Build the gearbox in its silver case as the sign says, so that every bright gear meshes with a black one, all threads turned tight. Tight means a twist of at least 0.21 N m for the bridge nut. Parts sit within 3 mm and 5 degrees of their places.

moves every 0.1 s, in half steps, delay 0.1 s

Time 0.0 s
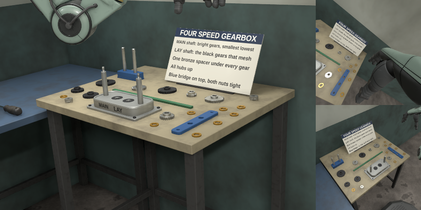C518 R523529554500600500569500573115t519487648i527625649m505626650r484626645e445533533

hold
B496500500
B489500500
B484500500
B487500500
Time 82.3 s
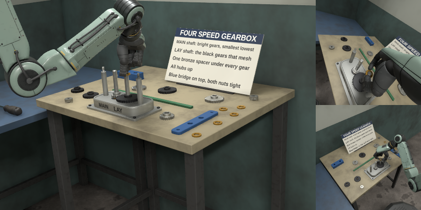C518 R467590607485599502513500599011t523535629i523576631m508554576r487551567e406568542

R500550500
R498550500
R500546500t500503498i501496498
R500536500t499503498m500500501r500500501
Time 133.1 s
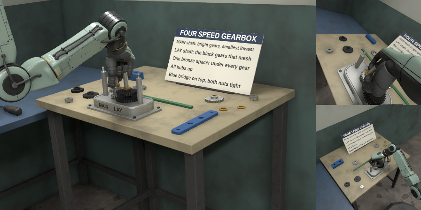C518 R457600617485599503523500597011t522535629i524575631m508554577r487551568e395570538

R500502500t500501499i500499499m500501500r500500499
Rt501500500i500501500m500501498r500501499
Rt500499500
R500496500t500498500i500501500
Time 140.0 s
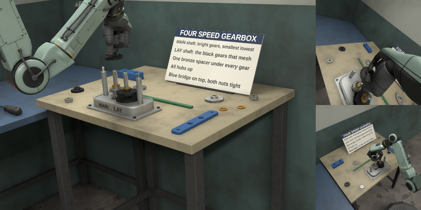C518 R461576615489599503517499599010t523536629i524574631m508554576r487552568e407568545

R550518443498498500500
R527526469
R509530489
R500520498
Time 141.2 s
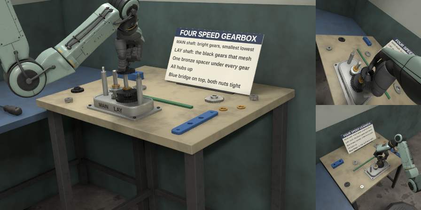C518 R467585607489599502516500599010t523536629i524575631m508554576r487552568e406568542

R500540498500498500500
R500558498
R498574500498498502500
R498582500
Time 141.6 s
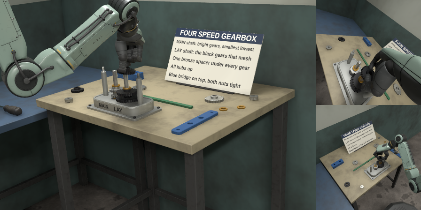C518 R468586607490599504515498599010t524536626i524577628m508554576r487552568e405568542

R507506507498500500500
R507504509t500513498i503482496r500500499
R505512511502500500500t500515494
hold
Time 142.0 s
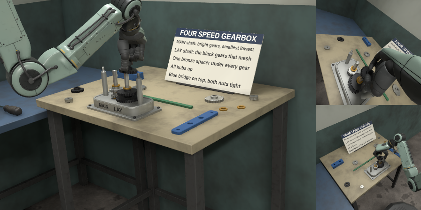C518 R469585609490599503515499599010t524536627i524575630m508554576r487552568e407568542

hold
hold
R502510502
R500508500
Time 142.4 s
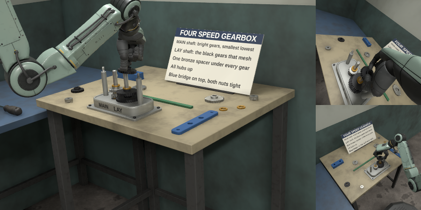C518 R469585608490599504515498599009t523536628i524575631m508554576r487551567e407568542

R498506498
hold
R500502500
hold
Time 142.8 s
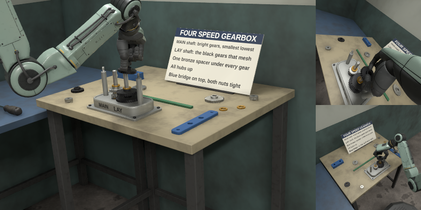C518 R469585608490599504515498599009t523536628i524575631m508554576r487551567e406568542

R500500500
R500492500
R502484504500500496500
R505480515501500486500
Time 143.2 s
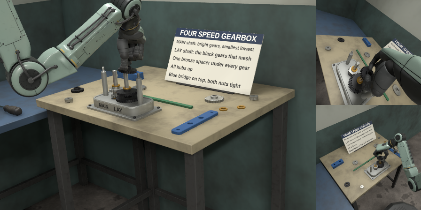C518 R469583609491600504515498599009t523536628i524575631m508554576r487551567e407568543

R506482523502500476500
R506486525501500474500
R504490520500502476500
R503494510501502486500
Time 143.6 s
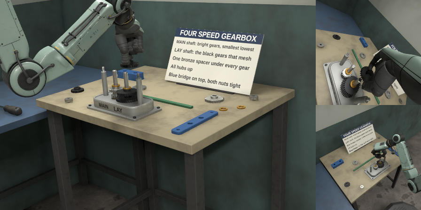C518 R471580614509600504515495599009t523536628i524575631m508554576r487551567e404569543

hold
R500498500
hold
hold
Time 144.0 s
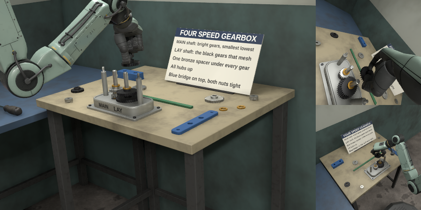C518 R471580614511599504515494599009t523536628i524575631m508554576r487551567e403569542

hold
hold
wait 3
R498500496
R497502492502500500500
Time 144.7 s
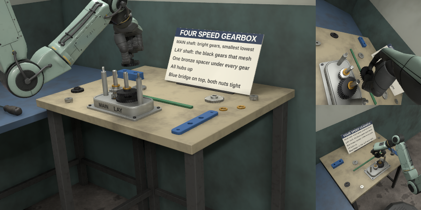C518 R471580614511599504515494599009t523536628i524575631m508554576r487551567e403569542

R495504491502502500500
R493504491
R493502491502502502500t502515493
R495502491502502502500
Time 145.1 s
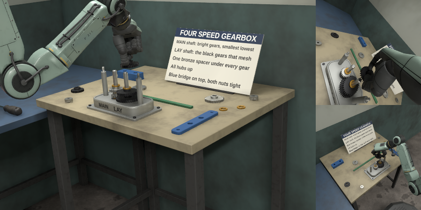C518 R470581612511599505516493599009t523536628i524575631m508554576r487551567e401569541

R495504491
R495504491502502500500
R495502489
R493502489502502502500
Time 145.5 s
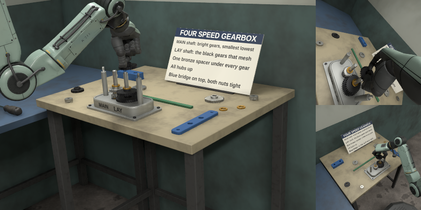C518 R469582610510599507517492598009t523536629i524575631m508554576r487551567e398570539

R495504491
R495506493500502500500
R495506493500502500500
R495506493
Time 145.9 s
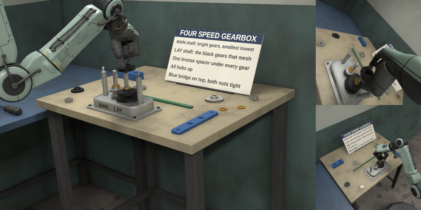C518 R468583608509599507519491598009t523536629i524575631m508554576r487551567e395570537

R498508496
R500510500
R500512500
R500510500
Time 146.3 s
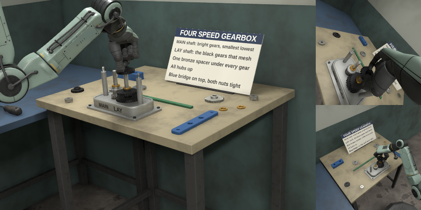C518 R467585608509599507519491598009t523536629i524575631m508554576r487551567e394570537

R500510500
R500508500
R500504500
hold
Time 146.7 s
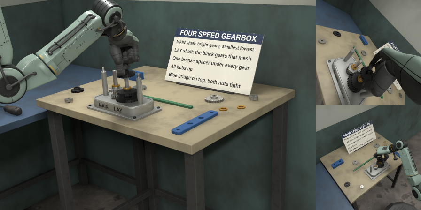C518 R467587608509599507519491598009t523536629i524575631m508554576r487551567e393570536

hold
R500508500500502502500
R500518498499500506500
R502522498496500516500
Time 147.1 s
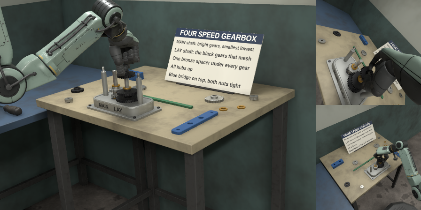C518 R467588608508599507520491598009t523536629i524575631m508554576r487551567e393570536

R506522499493500525500
R506524499494500523500
R504524498494500518500
R500518498
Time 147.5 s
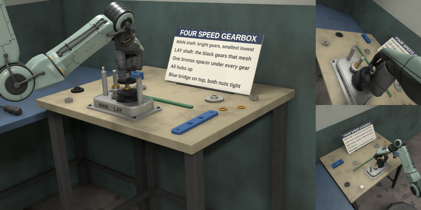C518 R468594607493600504520498598009t524536629i524575631m508554576r487551567e399570539

R498512500
R498508500500500500500
hold
hold
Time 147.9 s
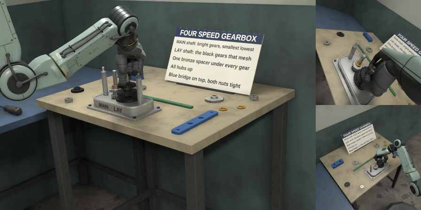C518 R467597607489599502520500598010t524536629i524574631m508555575r487551567e400569539

hold
R500504500t501512495i501489495
Rt500504498i500496498
Rt500499500i501500500
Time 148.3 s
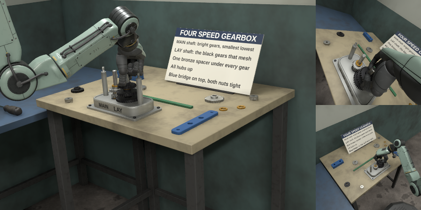C518 R467597607489599502520500598010t524536629i524574631m508555575r487551567e400569539

R500498500i501501500
R500484500t499499500
R500470500t500498500i500502500
R500454500t499497500i499505500m500499502r500499502
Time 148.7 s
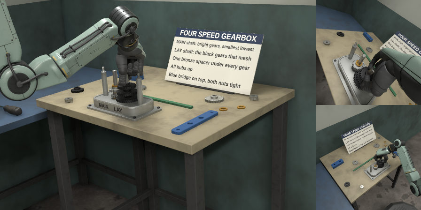C518 R467595607489599502520500598011t524535629i525575631m508555576r487551567e401569540

R500442500t499496500i499506500m500499506r500499506
R506440497t499498500i499504500m500500507r500499506
R513446493t499499500m500500507r500499507
R517464490m500500506r500499506
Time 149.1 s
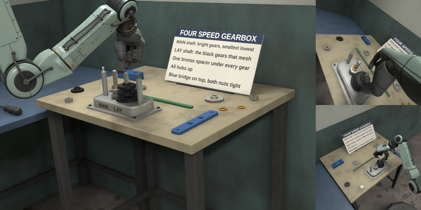C518 R468583607490599503520500598017t523531629i524581631m508554582r487550573e407568542

R519482490t499500500i499500499m500499506r500499505
R513494493r500499503
hold
hold
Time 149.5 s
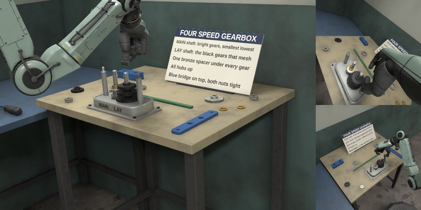C518 R471579605489599503520500598017t522531629i523581630m508553589r487549579e410567543

hold
hold
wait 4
R500504518
R502510538
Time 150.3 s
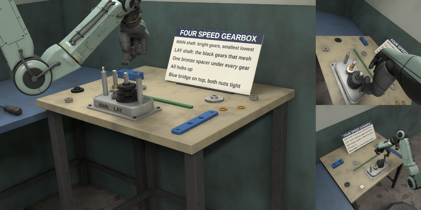C518 R471579605489599502520500598017t522531629i523581630m508553589r487548579e410567543

R502516564
R504522585
R504524597
R502526601502502500500
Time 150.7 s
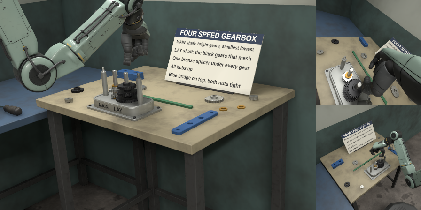C518 R472582618489599502520500598017t522531629i523581630m508553589r487548579e412566548

R502526603
R504526603
R504532601
R502542597
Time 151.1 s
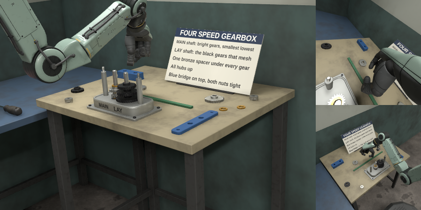C518 R473588641488599502520501598017t522531629i523581630m508553589r487548579e417563558

R503554587
R503562575
R504558557
R508550539502502498500
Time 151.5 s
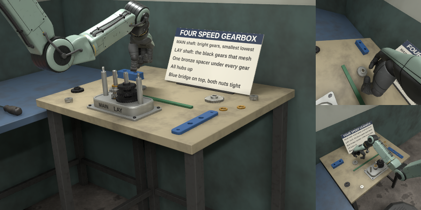C518 R473600660488599502520501598017t522531629i523581630m508553589r487548579e420558567

R512540525
R511530515
R507516507
hold
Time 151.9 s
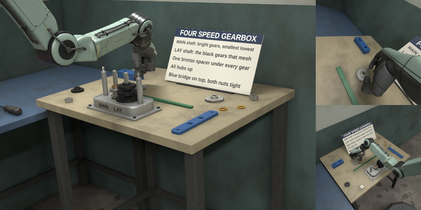C518 R475609667488599502521501598017t522531629i523581630m508553589r487548579e423556571

R500500500
hold
R498502500
R493512505
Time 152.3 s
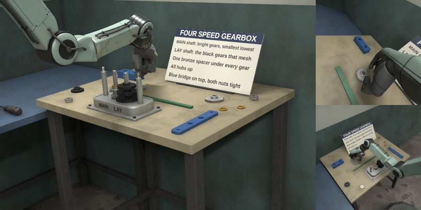C518 R476610667489599503521500598017t522531629i523581630m508553589r487548579e423556571

R489522511
R489530513
R491534511
R495528506
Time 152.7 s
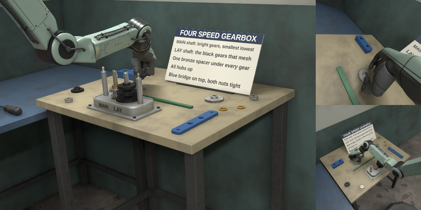C518 R474614669489599502521500598017t522531629i523581630m508553589r487548579e422556572

R498518500
R500510500
hold
Ri500500501
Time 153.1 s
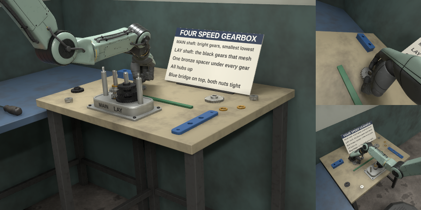C518 R473618670489599503521500598017t522531628i523581630m508553589r487548579e422556573

hold
Rt500501501i500499501
Rt500505501i501496501
Rt500508500i501493500
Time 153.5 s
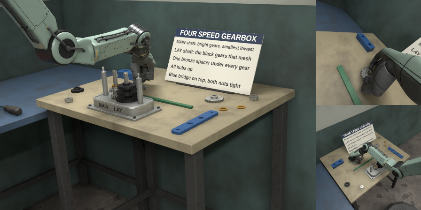C518 R473618670489599503521500598015t523532629i523579630m508553589r487548579e422556573

Rt499510500i500495500
Rt500497500i500495500
Rt501501498i501495498m500500499r500500499
Rt501508496i502490495m500500496r500500497
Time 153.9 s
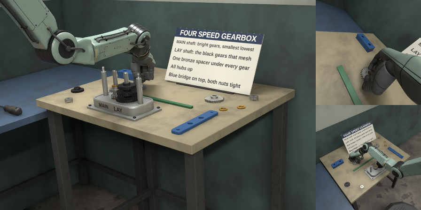C518 R473618670489599503521500598010t522535629i524575631m508553589r487548579e422556573

Rt501515494i502487493r500500496
Rm500500496r500500496
Rt501515494i503484493m500500496r500500497
Rm500500496r500500497
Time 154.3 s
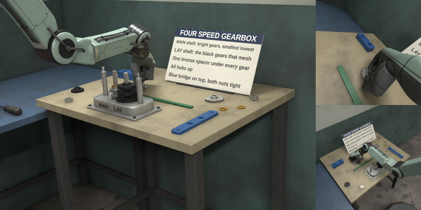C518 R473618670489599503521500598009t522536628i524575630m508553584r487548575e422556573

Rm500500496r500501497
hold
R498506498m500500496r500501497
hold
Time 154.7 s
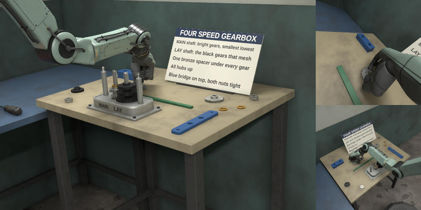C518 R473618670489599503521500598009t522536629i524575631m508553579r487550571e422556573

R498502498m500501497r500501497
R500496498
R500488498
R500472498t502516493r500501499
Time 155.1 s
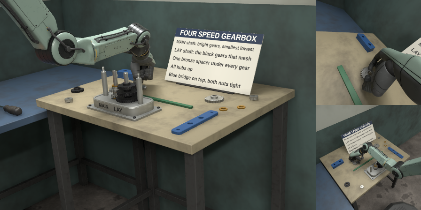C518 R473618670489599502521500598010t522535629i524574631m508554576r487550568e422556573

R499454494
R496430481
R491414467
R485412450500498502500
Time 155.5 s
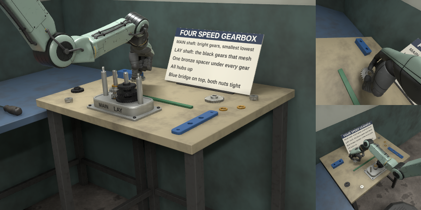C518 R472606667489599503521500598010t522535629i524574631m508554576r487551567e421557571

R478420434
R474436419500498500500
R473452407
R472460401498496502500
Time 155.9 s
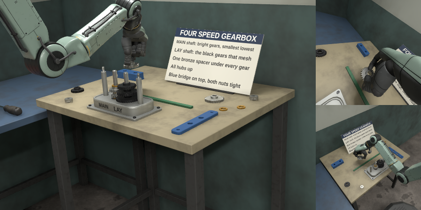C518 R468590651490599504521498598010t522535629i524574631m508554576r487551567e416562562

R472462401
R470464401
R472466403
R474472413498498502500
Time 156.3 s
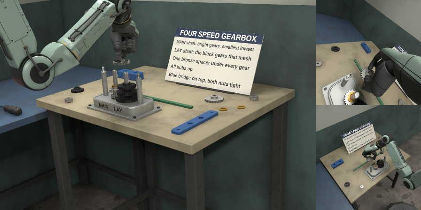C518 R461582629490599504519498598010t522535629i524574631m508554576r487551567e408567550

R479482430
R488506459
R495524485
R498520498
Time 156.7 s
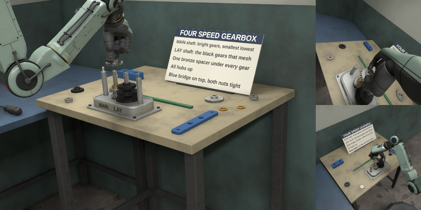C518 R457580616489599503519499598010t522535629i524574631m508554576r487551567e402569543

R500506502498498500500
hold
hold
hold
R500504500
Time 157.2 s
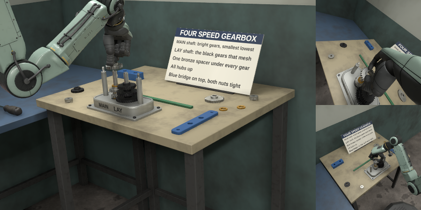C518 R457582617489599502518500598010t522535629i524574631m508554576r487551567e402569543

R500508500
R500510500
R500510500
R500512500
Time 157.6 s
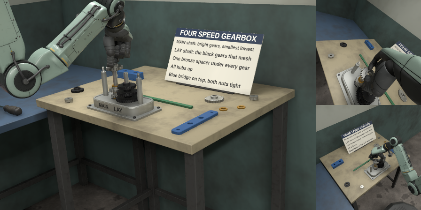C518 R457584617489599502518500598010t522535629i524574631m508554576r487551567e401569542

R500512500
R500510500
R500510498500502500500
R500510498
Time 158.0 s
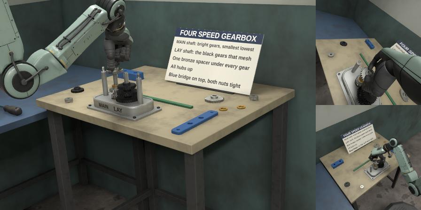C518 R457586617489599502518500598010t522535629i524574631m508554576r487551567e400569542

R500510500500502500500
R500510500
R500510500500502500500
R500508500
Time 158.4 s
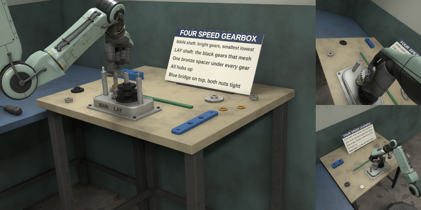C518 R457589617489599502520500598010t522535629i524574631m508554576r487551567e398570541

R498508500500502498500
R500510500
R500510500500502500500
R500510500
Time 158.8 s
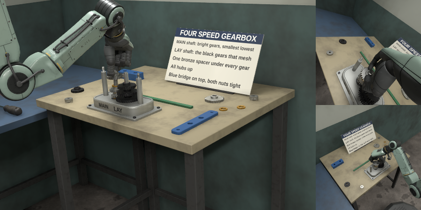C518 R457591617490599502521500598010t522535629i524574631m508554576r487551567e397570540

R500510500500502500500
R500510500
R500510500500502500500
R500510500
